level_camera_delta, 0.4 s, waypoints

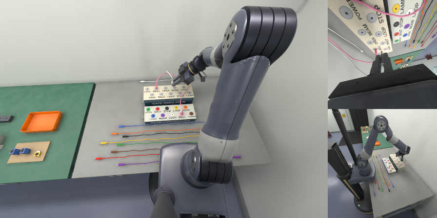R 57 546 483, -65 76 -2, 4 1 -100, 10. Base. Camera 740, 0 87 50, 100 0 0

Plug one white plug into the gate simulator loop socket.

R497550496500500502490
